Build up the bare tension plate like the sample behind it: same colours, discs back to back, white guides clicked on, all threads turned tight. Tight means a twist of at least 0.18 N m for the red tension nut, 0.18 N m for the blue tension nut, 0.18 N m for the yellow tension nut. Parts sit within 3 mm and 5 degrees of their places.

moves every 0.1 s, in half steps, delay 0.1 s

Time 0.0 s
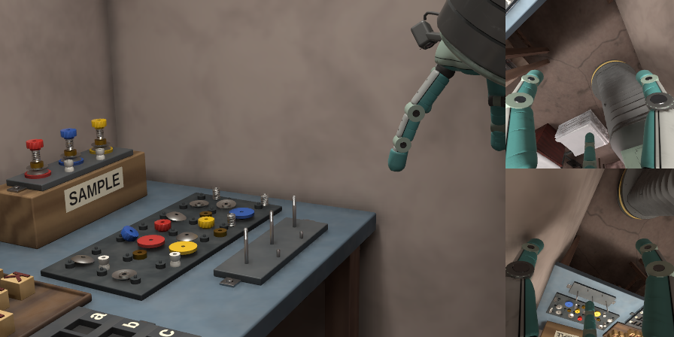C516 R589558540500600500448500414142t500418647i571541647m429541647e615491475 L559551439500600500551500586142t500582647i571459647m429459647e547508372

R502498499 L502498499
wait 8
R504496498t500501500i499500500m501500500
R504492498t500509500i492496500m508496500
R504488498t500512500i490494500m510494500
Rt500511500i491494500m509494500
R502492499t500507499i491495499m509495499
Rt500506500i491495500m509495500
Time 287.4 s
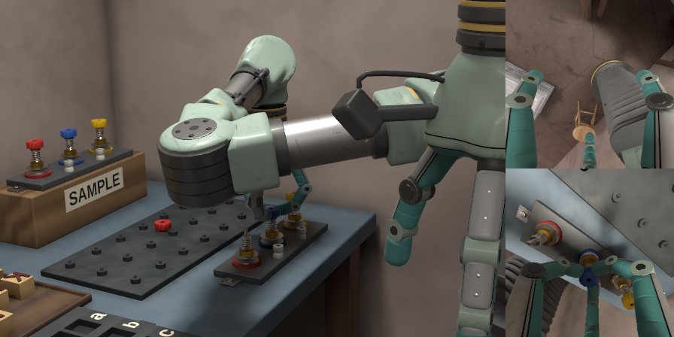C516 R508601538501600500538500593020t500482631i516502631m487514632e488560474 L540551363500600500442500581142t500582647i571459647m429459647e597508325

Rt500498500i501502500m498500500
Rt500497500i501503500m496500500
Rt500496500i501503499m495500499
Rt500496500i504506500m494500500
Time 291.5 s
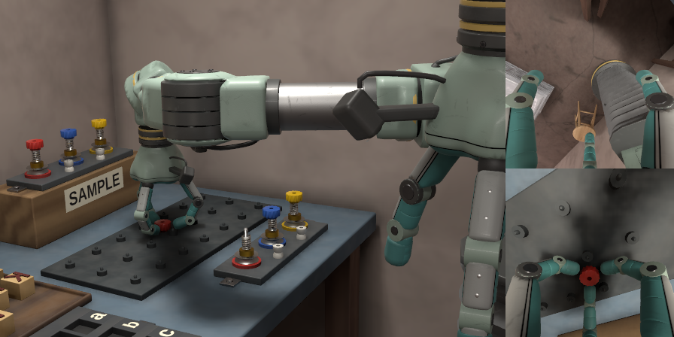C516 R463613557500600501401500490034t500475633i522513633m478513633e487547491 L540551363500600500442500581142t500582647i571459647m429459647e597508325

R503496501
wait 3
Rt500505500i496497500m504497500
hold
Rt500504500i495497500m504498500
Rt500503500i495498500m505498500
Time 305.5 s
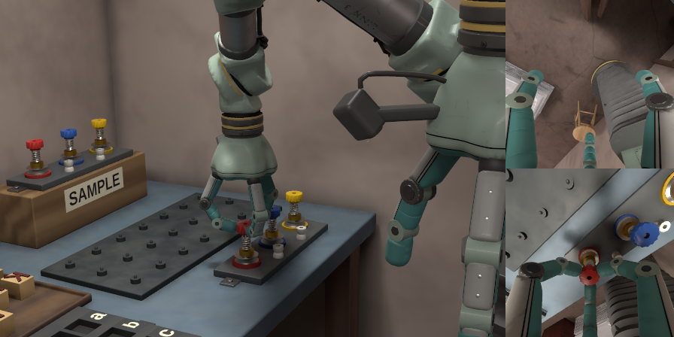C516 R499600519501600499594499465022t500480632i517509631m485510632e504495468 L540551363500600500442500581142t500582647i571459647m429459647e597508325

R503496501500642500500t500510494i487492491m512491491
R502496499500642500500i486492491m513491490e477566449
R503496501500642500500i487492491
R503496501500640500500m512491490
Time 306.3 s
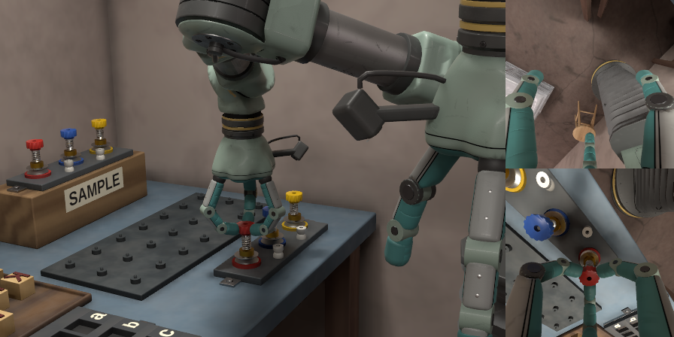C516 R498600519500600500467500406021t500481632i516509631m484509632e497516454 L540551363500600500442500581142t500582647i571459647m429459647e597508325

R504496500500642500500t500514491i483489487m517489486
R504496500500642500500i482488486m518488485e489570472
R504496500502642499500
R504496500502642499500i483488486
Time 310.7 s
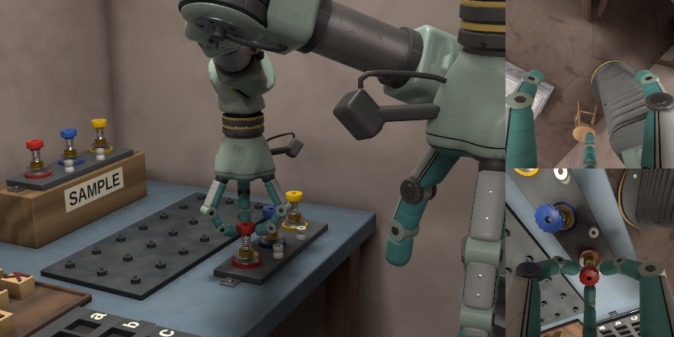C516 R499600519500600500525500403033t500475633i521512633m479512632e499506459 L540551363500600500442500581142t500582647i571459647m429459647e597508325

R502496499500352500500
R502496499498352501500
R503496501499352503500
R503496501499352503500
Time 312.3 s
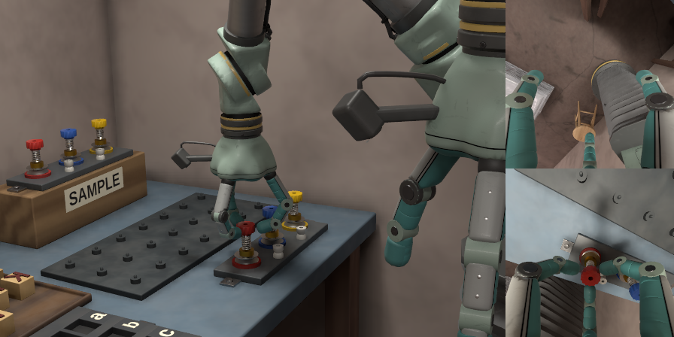C516 R498600519501600500556500583033t500475633i521512633m479512632e515480488 L540551363500600500442500581142t500582647i571459647m429459647e597508325

R503498501500516500500t500505500m504498500
R504498500500552500500t500505500i496498500m504498500
R504496498500590500500t500504500i499500500m504498500
R504496498500620500500t500501499i496498498m503498498
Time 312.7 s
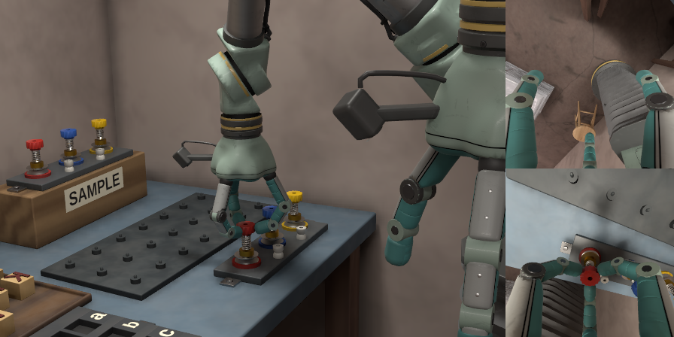C516 R499600519501600500573499568025t500480633i519510633m483511633e513482485 L540551363500600500442500581142t500582647i571459647m429459647e597508325

R503498501501636502500t500507494i487493491m511493492
R503498501501640502500t500512491i480490485m516490487
R503496501501642502500
R503496501500642500500t500509494i485493490m512493492
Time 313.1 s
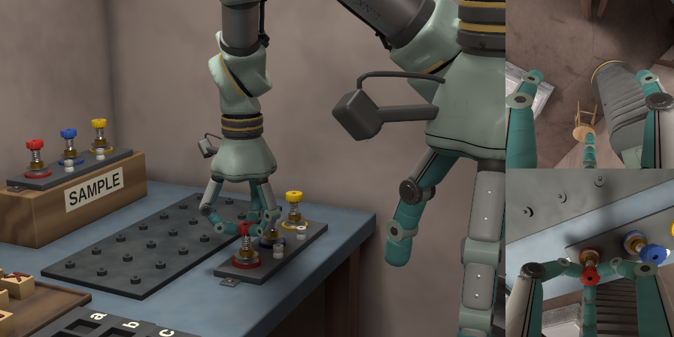C516 R499601519500600499600500499021t500481631i517509631m484509631e507489473 L540551363500600500442500581142t500582647i571459647m429459647e597508325

R503496501500642500500
R503496501500642500500t500510494i484492490m513492491
R503496501500642500500t500512493i483491488m515491489
R504496500502642499500t500513492i481490486m517490487
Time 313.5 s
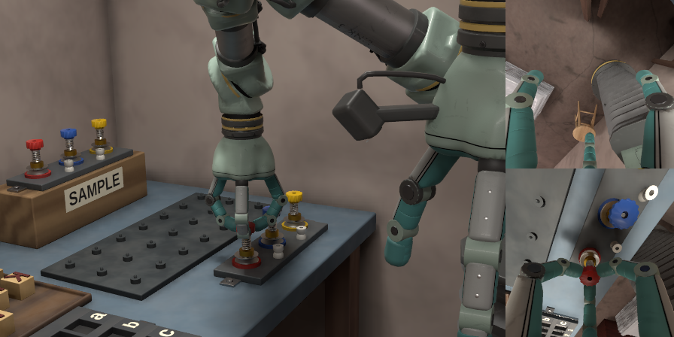C516 R498601519500600499570499429021t500481631i517509632m484509631e502500464 L540551363500600500442500581142t500582647i571459647m429459647e597508325

R504496500502644499500t500512492i482491486m516490488e477568449
R504496500502644499500t500513492i481491486m517490487
R504496500500644500500t500514491i480490485m518489486
R504496500500642500500
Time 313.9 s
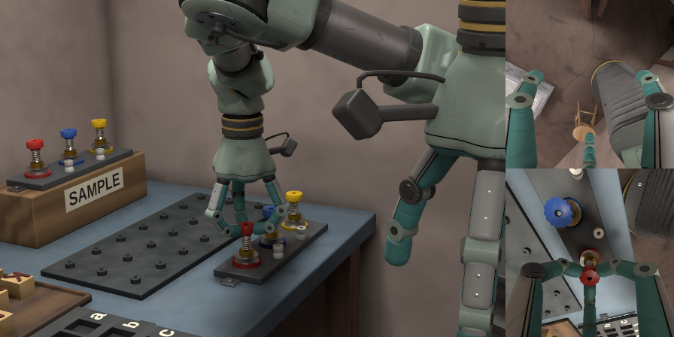C516 R498601519500600500509500400021t500481631i517509632m484509631e499508458 L540551363500600500442500581142t500582647i571459647m429459647e597508325

R504496500500642500500e485568465
R504496500502642499500
R504496498500644500500
R504496498500644500500e490568473
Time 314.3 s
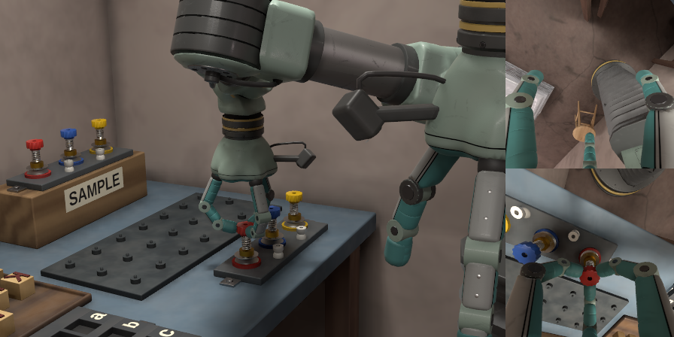C516 R498601519499600500436500423021t500481631i517509632m484509631e496518454 L540551363500600500442500581142t500582647i571459647m429459647e597508325

R505496497500644500500
R505496497500642500500
R504496498500642500500
R504496498500642500500
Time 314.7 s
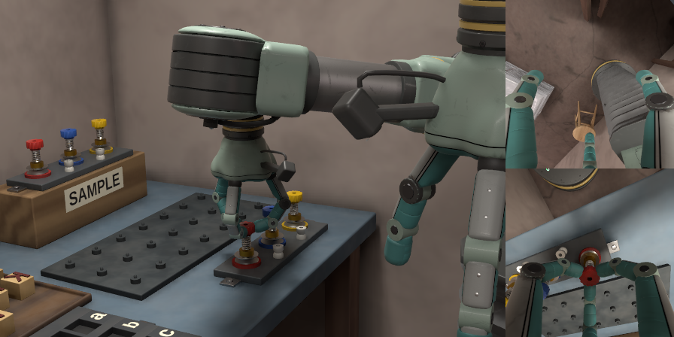C516 R498601519500600501400500501021t500481631i516509631m484509631e494532450 L540551363500600500442500581142t500582647i571459647m429459647e597508325

R504496498500644500500e496566493
R504496498498644501500
R504496498498644501500
R504496498498644501500
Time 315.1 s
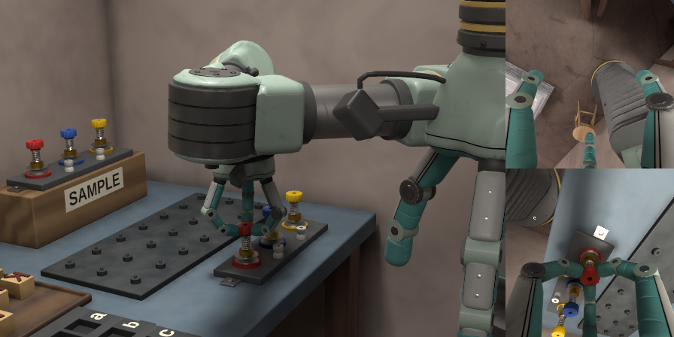C516 R499601519500600501424499565021t500482631i516509632m484510631e493540449 L540551363500600500442500581142t500582647i571459647m429459647e597508325

R504496498500642500500
R504496498500642500500
R502496499500636500500e501560511
R502496499498600501500
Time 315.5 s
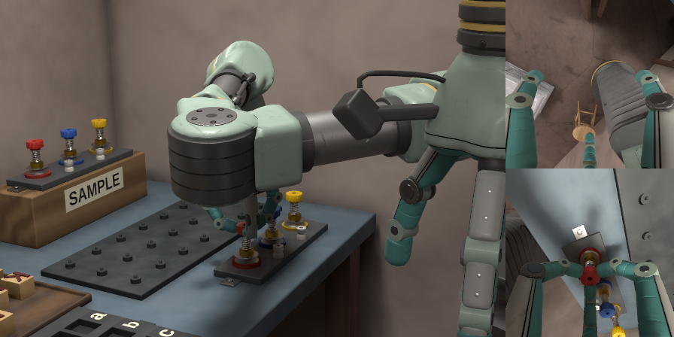C516 R499601519501600501491499600021t500482631i517509632m484510631e493552450 L540551363500600500442500581142t500582647i571459647m429459647e597508325

R502496499498558501500
Rt500512492i481491486m516489488
R502496499501508502500m516488487
Rt500513491i480490484m517488486
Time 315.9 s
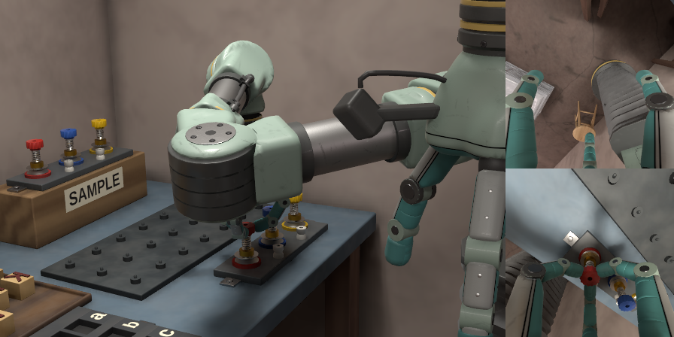C516 R499601519501600500525500597021t500482631i516509632m484510631e493556452 L540551363500600500442500581142t500582647i571459647m429459647e597508325

Rt500512492i482491486m516489488
Rt500508495i487494492m510492493
R502496499500496500500t500503499i495498498m504497498
R502496499500486500500t500499500i501500500m499500500
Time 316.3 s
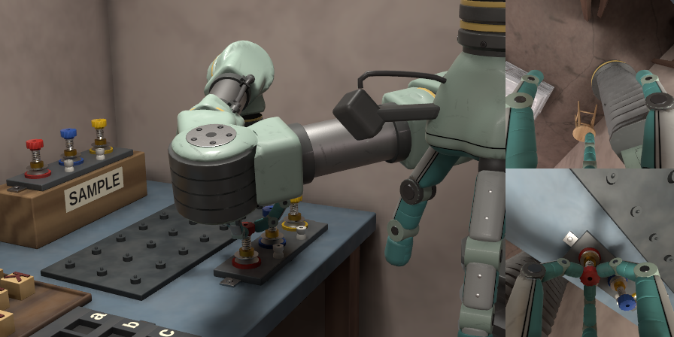C516 R499601519501600500525500597022t500481632i517510632m484509631e493557451 L540551363500600500442500581142t500582647i571459647m429459647e597508325

R504496498500448500500t500498500i501500500m499501500
R504496498500408500500t500497499i502501499m498502499
R502496499498378501500t500497499i502501499m498502499
R502496499498364501500e501438486
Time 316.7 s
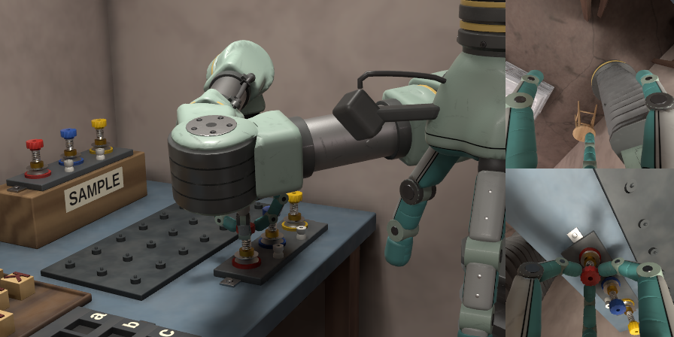C516 R499601519501600500495500600028t500478631i519511632m481511631e493554451 L540551363500600500442500581142t500582647i571459647m429459647e597508325

R503496501500360500500t500499500i501500500m499501500
R503498501500358500500t500499501i501500501m499500501e505434488
R503498501500358500500m499500501
R503496501500356500500
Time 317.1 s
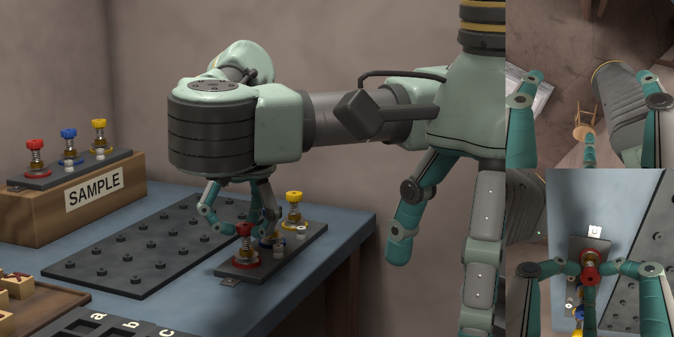C516 R499601519500600500421500561031t500476632i520512632m480512632e493541450 L540551363500600500442500581142t500582647i571459647m429459647e597508325

R503496501500356500500i501501500e508432498
R502496499500356500500
R502496499500356500500
R502498499500356500500e513430507
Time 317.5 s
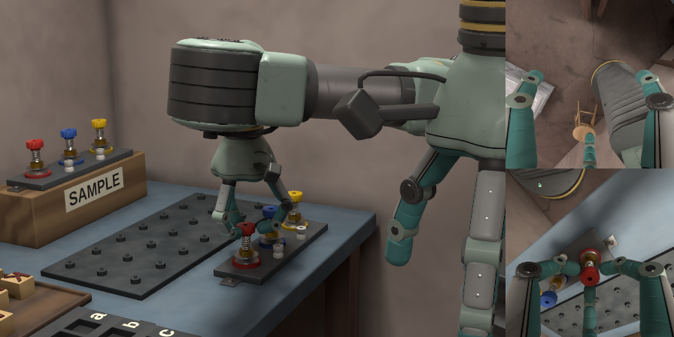C516 R499601519500600500401500487032t500476632i521512632m479512632e494530450 L540551363500600500442500581142t500582647i571459647m429459647e597508325

R503498501500356500500
R503496501499356503500
R503496501500358500500
R502496499500358500500
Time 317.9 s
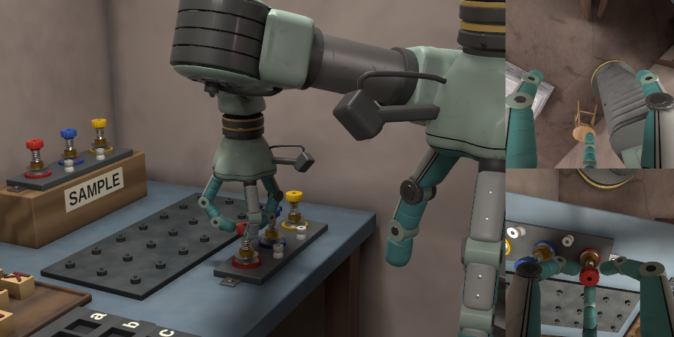C516 R499601519500600500432500426032t500476632i521512632m479512632e495521453 L540551363500600500442500581142t500582647i571459647m429459647e597508325

R502498499500356500500
R502496499500356500500e519434526
R503496501500356500500
R503496501500356500500
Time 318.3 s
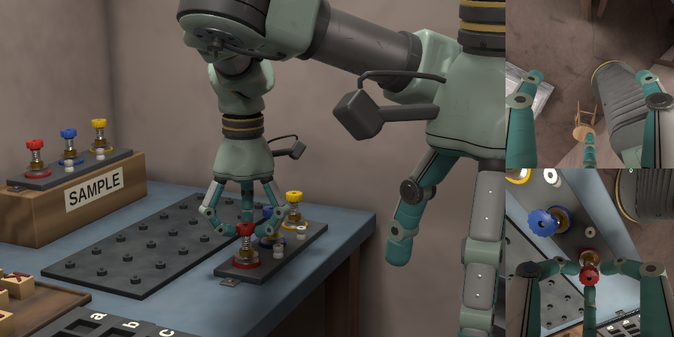C516 R499601519500600500504500400032t500476632i521512632m479512632e498511457 L540551363500600500442500581142t500582647i571459647m429459647e597508325

R503498501498356501500
R502498499498356501500
R502496499499356503500e528436544
R502496499501358502500
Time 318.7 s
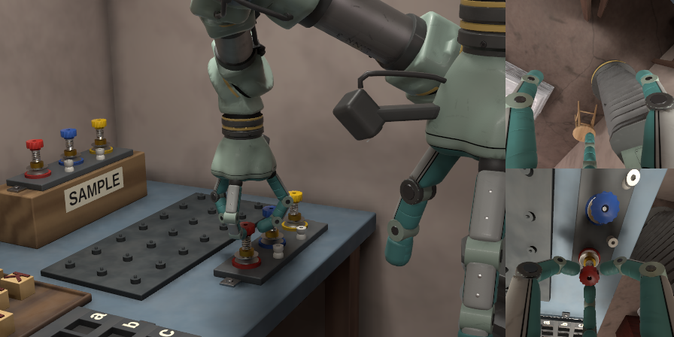C516 R499601519500600499574499433032t500476632i521512632m479512632e501500463 L540551363500600500442500581142t500582647i571459647m429459647e597508325

R503496501501358502500
R502496499500356500500e534442559
R502498499500356500500
R502498499500356500500
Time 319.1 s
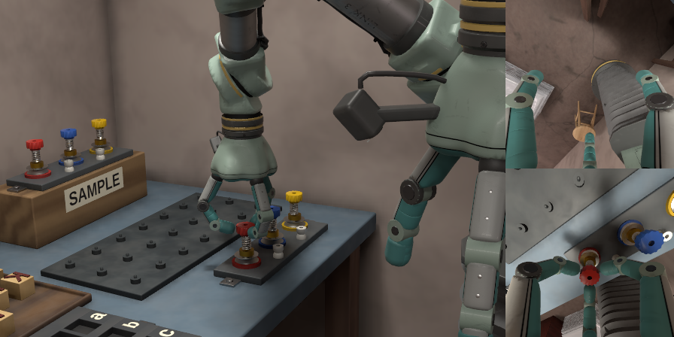C516 R499601519501600499600499505032t500476632i521512632m479512632e506491472 L540551363500600500442500581142t500582647i571459647m429459647e597508325

R503498501500358500500
R502496499501364502500
R502496499499400503500
R502496499
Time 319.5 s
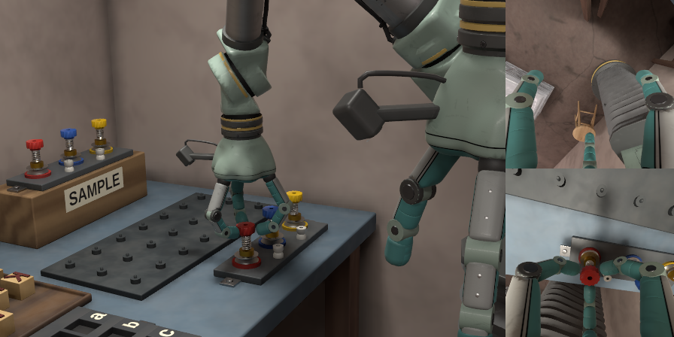C516 R499601519501600500563500578032t500476632i521512632m479512632e514481487 L540551363500600500442500581142t500582647i571459647m429459647e597508325

hold
hold
hold
hold
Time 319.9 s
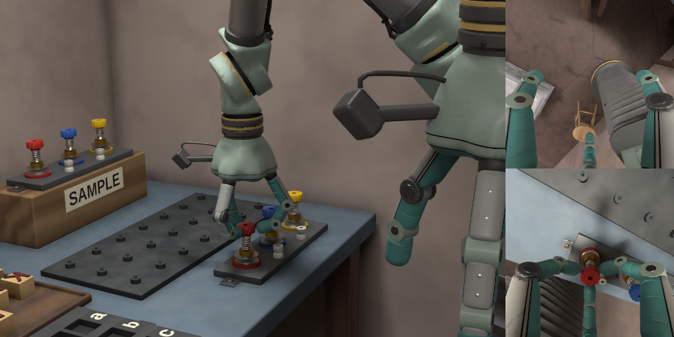C516 R498601519500600500555500584032t500476632i521512632m479512632e515480489 L540551363500600500442500581142t500582647i571459647m429459647e597508325

R503498501500504500500t500504500i497498500m503498500
R503498501500514500500t500505500i496497500
R503498501500550500500m504498500
R502496499500590500500t500501500i496498500m504498500
R504496498500622500500t500501499i496498498m503498499
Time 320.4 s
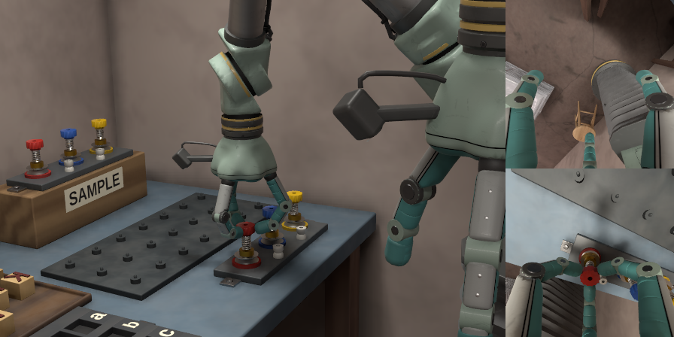C516 R499601519500600500562500579026t500480632i519510633m482510632e514481488 L540551363500600500442500581142t500582647i571459647m429459647e597508325

R502496499500636500500t500507495i488494492m510494493
R502498499500642500500t500513491i481490485m517489486
R502496499500642500500t500515490i479489483m518488484
R502496499500644500500t500514491i480490484m518489485
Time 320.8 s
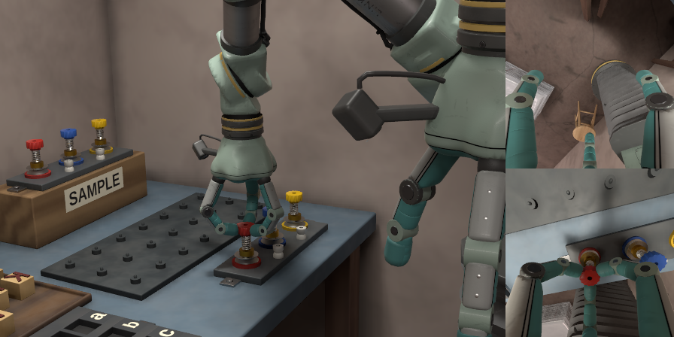C516 R499601519501600499599500511022t500481631i517509632m484509631e507489474 L540551363500600500442500581142t500582647i571459647m429459647e597508325

R502496499500644500500i481490485
R504496498502644499500
R504496500502642499500
R504496500502642499500
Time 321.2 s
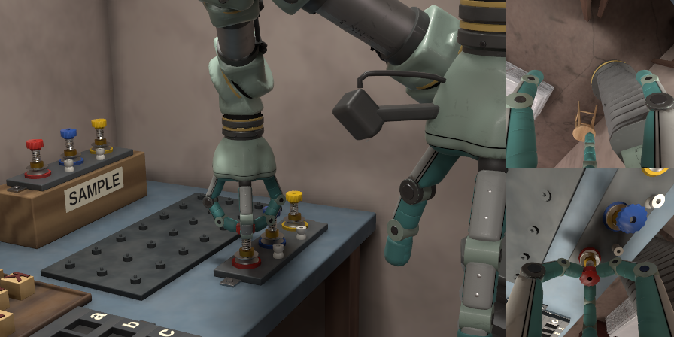C516 R498601519500600499577499437021t500481631i517509631m484509631e501500464 L540551363500600500442500581142t500582647i571459647m429459647e597508325

R504496500500644500500
R504496500500644500500t500510494i485493490m514491490e480566454
R504496500500644500500i485492489m514491489
R504496500502644499500t500512492i483491487m516490487
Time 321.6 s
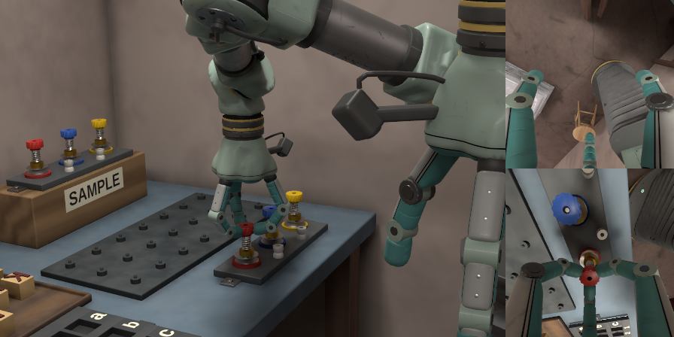C516 R498601519499600499520499402021t500481631i516509631m484509631e499508458 L540551363500600500442500581142t500582647i571459647m429459647e597508325

R504496500502644499500t500514491i481490485m518489485
R504496500500644500500e486570466
R504496500500644500500
R504496500500644500500
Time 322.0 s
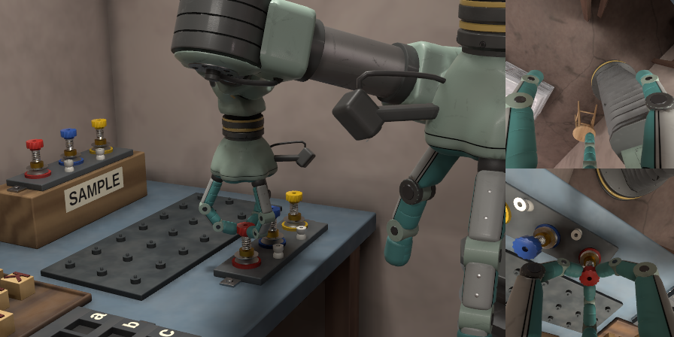C516 R498601519499600500436500423021t500481631i516508631m484509631e495522452 L540551363500600500442500581142t500582647i571459647m429459647e597508325

R504496498499644498500e491568480
R504496498500644500500
R504496498500644500500
R504496498500644500500
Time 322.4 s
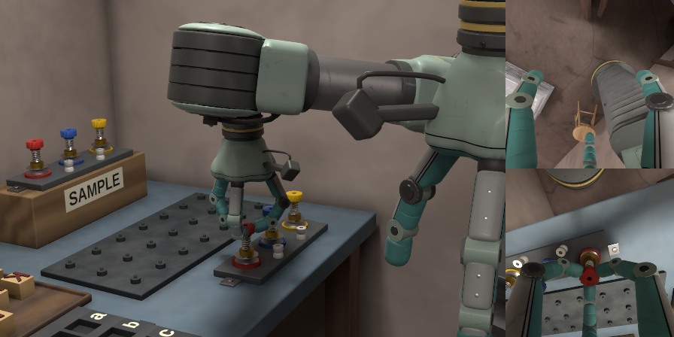C516 R498601519500600501400500491021t500481631i516509631m484509631e494533450 L540551363500600500442500581142t500582647i571459647m429459647e597508325

R504496498500644500500e496564493
R504496498498644501500
R504496498498644501500
R504496498498644501500
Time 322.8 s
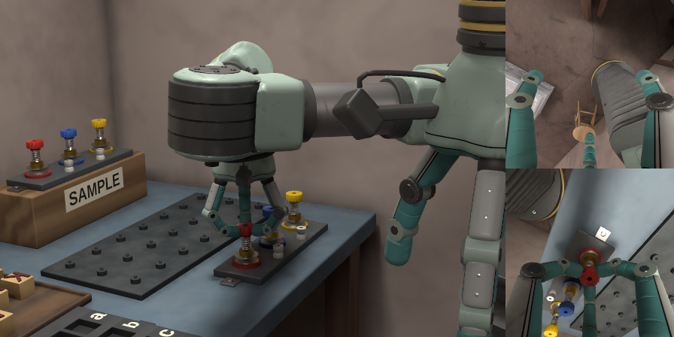C516 R498601519500600501418500557021t500481631i516509631m484509631e493541449 L540551363500600500442500581142t500582647i571459647m429459647e597508325

R504496498500642500500
R504496498500644500500m518487484
R504496498500636500500
R504496498500600500500
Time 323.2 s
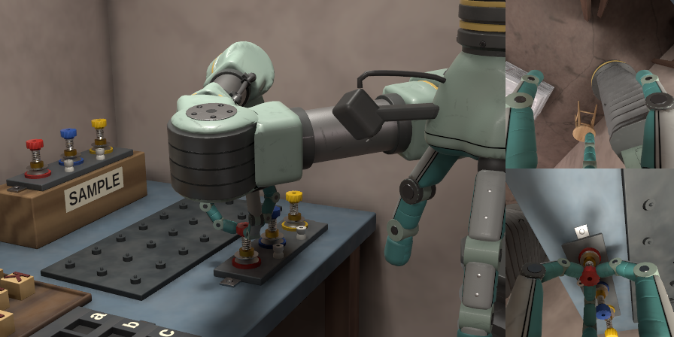C516 R499601519501600501492499600021t500482631i516509631m484509631e493555451 L540551363500600500442500581142t500582647i571459647m429459647e597508325

R504496498500558500500
hold
hold
hold
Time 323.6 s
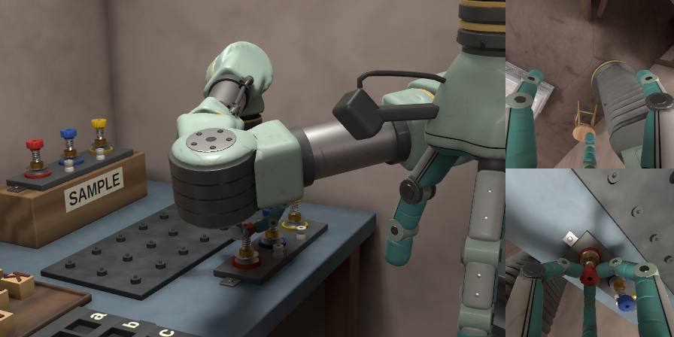C516 R499601519501600500526499596021t500482631i516509631m484509631e493558452 L540551363500600500442500581142t500582647i571459647m429459647e597508325

hold
R504494498499494503500t500510494i485492490m514490489
R504494498499484503500t500504498i494497497m505496497
R504496498498448501500t500499500i501500500m499500500e500470491
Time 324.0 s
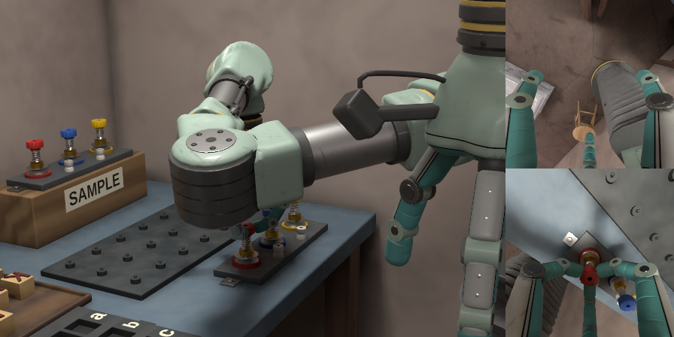C516 R499601519501600500525500597022t500481632i516509632m484509631e493558452 L540551363500600500442500581142t500582647i571459647m429459647e597508325

R504496498500408500500t500498500i501500500m499501500
R502496499500376500500t500497500i502501500m498502500
R502496499500362500500t500497499i502500499m498502499
R503496501500356500500t500498500e504430486
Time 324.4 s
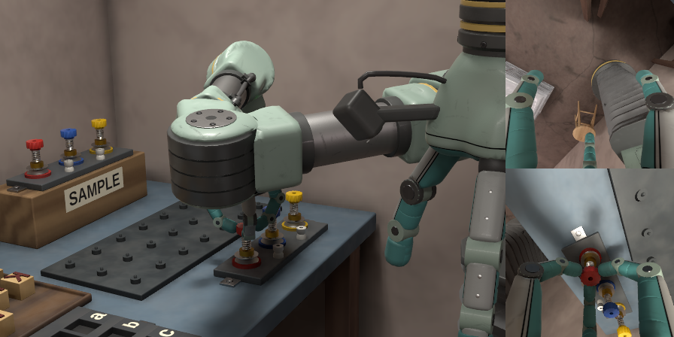C516 R499601519501600500479500598027t500479632i519511633m481510632e493552451 L540551363500600500442500581142t500582647i571459647m429459647e597508325

R503496501500356500500t500499500i501500499
R503496501500356500500i501501500m499500500
R503496501500356500500t500499501i501501501m499500501
R502498499500356500500i501501501
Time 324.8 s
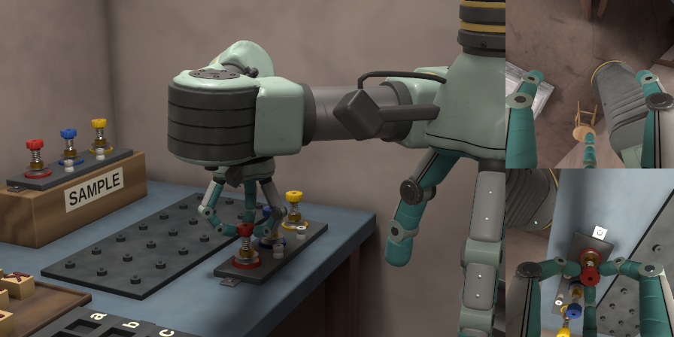C516 R499601519500600500416500554030t500477632i520511632m480512631e493541450 L540551363500600500442500581142t500582647i571459647m429459647e597508325

R502498499500356500500t500499501m499501501
R502496499500356500500e510432506
R502496499500356500500
R503496501498358501500
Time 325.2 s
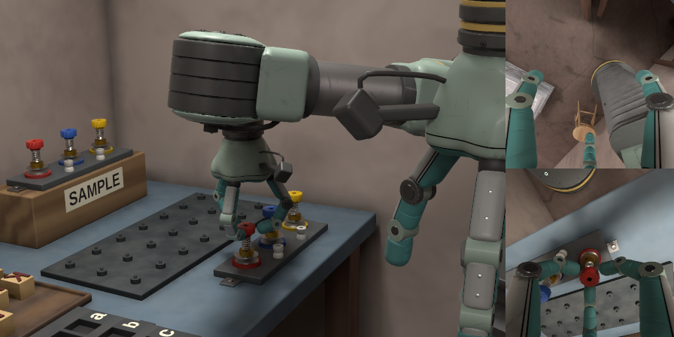C516 R499601519500600500403500478032t500476633i521512632m479512632e494531450 L540551363500600500442500581142t500582647i571459647m429459647e597508325

R503498501500358500500
R503498501500356500500e514434517
R502498499501356502500
R502496499499356503500
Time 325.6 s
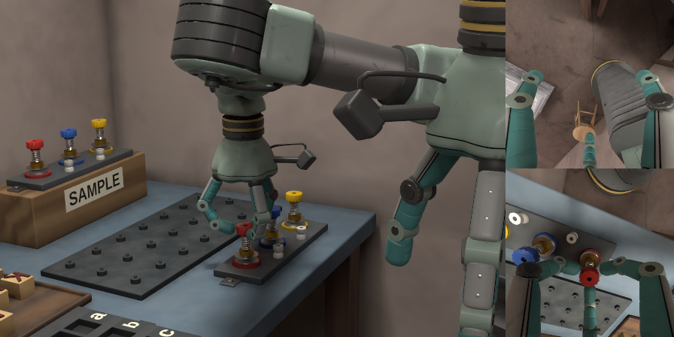C516 R499601519500600500447500415032t500476633i521512632m479512632e496520453 L540551363500600500442500581142t500582647i571459647m429459647e597508325

R503496501500356500500
R503496501500356500500e520434528
R502496499500356500500
R502496499500358500500
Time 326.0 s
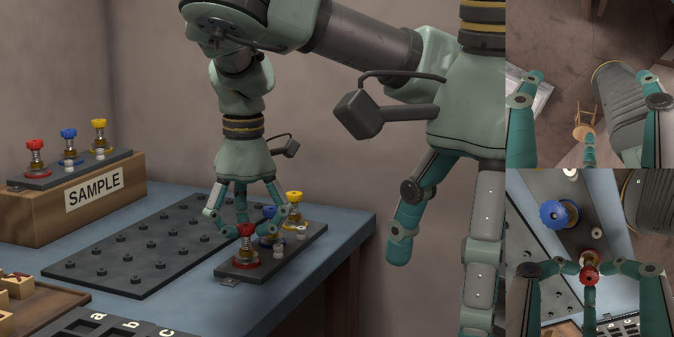C516 R499601519500600500523500403032t500476633i521512632m479512632e498509458 L540551363500600500442500581142t500582647i571459647m429459647e597508325

R502496499500358500500
R502498499500356500500
R503498501500356500500e528438551
R503498501500356500500
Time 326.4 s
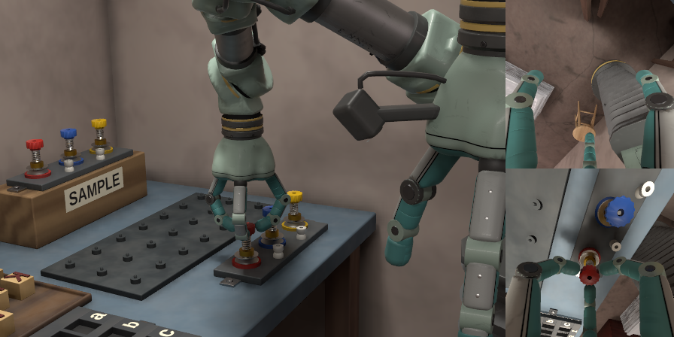C516 R499601519501600499585499448032t500476633i521512632m479512632e502499464 L540551363500600500442500581142t500582647i571459647m429459647e597508325

R503496501499356503500
R502496499498358501500
R502496499498358501500
R502496499500356500500
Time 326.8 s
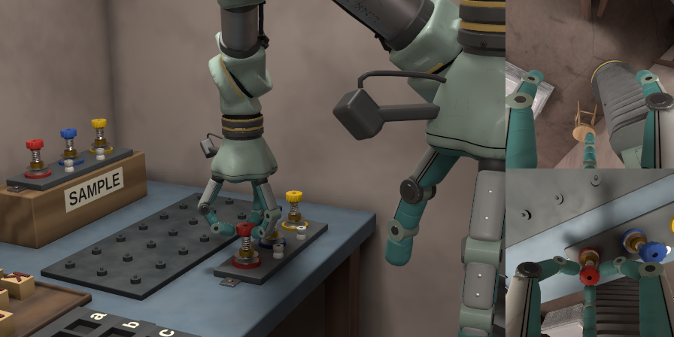C516 R499601519501600499597499524032t500476633i521512632m479512632e507488475 L540551363500600500442500581142t500582647i571459647m429459647e597508325

R502496499501364502500
R502496499501400502500
hold
R502498499500476500500
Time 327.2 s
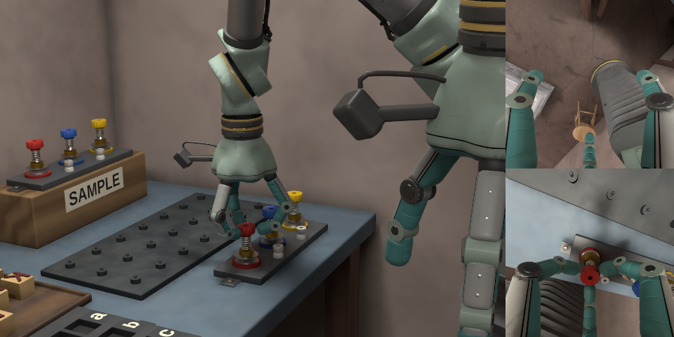C516 R499601519501600500561500580032t500476633i521512632m479512632e513481486 L540551363500600500442500581142t500582647i571459647m429459647e597508325

R502498499
hold
hold
R503496501500504500500t500505500i497498500m503498500
R503496501500514500500i496498500m504498500
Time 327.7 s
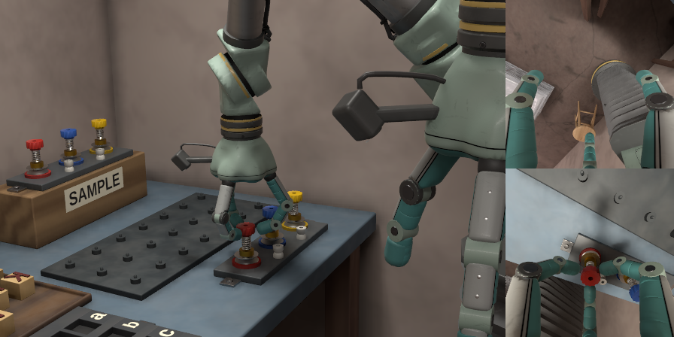C516 R499601519501600500555499583032t500476633i521512632m479512632e514481487 L540551363500600500442500581142t500582647i571459647m429459647e597508325

R503496501500550500500t500505500i496498500m504498500
R503498501500588500500t500504500i498499500m504498500
R503498501501618502500t500499499i499500499m500499500
R502498499501632502500t500505496i491495494m507495495
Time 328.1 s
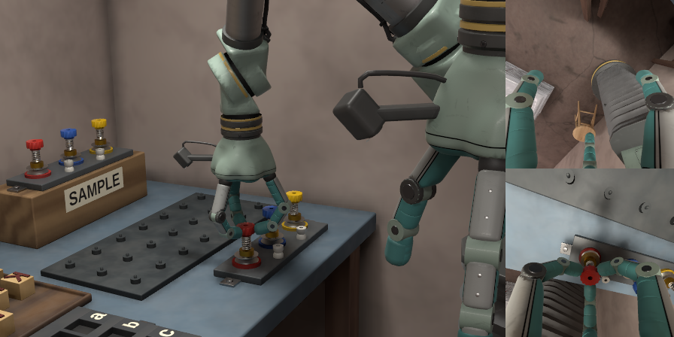C516 R499601519501600500577499563024t500481633i518510633m483511633e511484482 L540551363500600500442500581142t500582647i571459647m429459647e597508325

R504498500501636502500t500511492i483491488m515491489
R502498499500636500500t500514491i480490486m518489486
R502496499500636500500t500512493i483491489m515491489
R502496499500636500500t500510494i486493491m513493491
